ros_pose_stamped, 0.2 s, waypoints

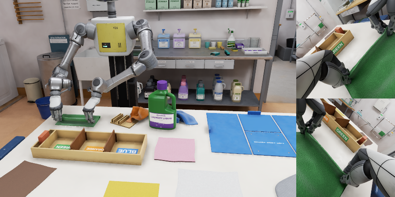R 654 -231 34, 0 0 -100, 96 27 0, 0, tips 17 42 136, 20 57 136, 6 55 136, -11 51 131. L 661 -28 33, 0 0 -100, -95 32 0, 0, tips 17 -44 135, 25 -57 137, 6 -55 136, -11 -51 132. Base. Camera 1939 531 746, -91 -14 -40, -13 99 -4
right_pose: {position: {x: 0.6544, y: -0.2314, z: 0.0338}, orientation: {x: -0.604, y: -0.797, z: 0.001, w: 0.002}}
right_gripper: {position: 0.0000}
right_thumb: {thumb_x: 0.0169, thumb_y: 0.0417, thumb_z: 0.1357}
right_index: {index_x: 0.0196, index_y: 0.0569, index_z: 0.1362}
right_middle: {middle_x: 0.0063, middle_y: 0.0546, middle_z: 0.1356}
right_ring: {ring_x: -0.0110, ring_y: 0.0514, ring_z: 0.1312}
left_pose: {position: {x: 0.6612, y: -0.0278, z: 0.0333}, orientation: {x: 0.585, y: -0.811, z: 0.000, w: 0.000}}
left_gripper: {position: 0.0000}
left_thumb: {thumb_x: 0.0173, thumb_y: -0.0435, thumb_z: 0.1353}
left_index: {index_x: 0.0252, index_y: -0.0569, index_z: 0.1365}
left_middle: {middle_x: 0.0059, middle_y: -0.0554, middle_z: 0.1357}
left_ring: {ring_x: -0.0111, ring_y: -0.0511, ring_z: 0.1315}
base: {forward: 0.0000, left: 0.0000, turn_left: 0.000}

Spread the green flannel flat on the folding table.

right_pose: {position: {x: 0.6575, y: -0.2315, z: 0.0282}, orientation: {x: -0.604, y: -0.797, z: 0.000, w: -0.001}}
right_thumb: {thumb_x: 0.0189, thumb_y: 0.0612, thumb_z: 0.1282}
right_index: {index_x: 0.0217, index_y: 0.0435, index_z: 0.1311}
right_middle: {middle_x: 0.0063, middle_y: 0.0531, middle_z: 0.1336}
right_ring: {ring_x: -0.0110, ring_y: 0.0559, ring_z: 0.1317}
left_pose: {position: {x: 0.6642, y: -0.0282, z: 0.0281}, orientation: {x: 0.585, y: -0.811, z: 0.002, w: -0.001}}
left_thumb: {thumb_x: 0.0193, thumb_y: -0.0610, thumb_z: 0.1278}
left_index: {index_x: 0.0232, index_y: -0.0469, index_z: 0.1325}
left_middle: {middle_x: 0.0064, middle_y: -0.0534, middle_z: 0.1332}
left_ring: {ring_x: -0.0111, ring_y: -0.0561, ring_z: 0.1320}
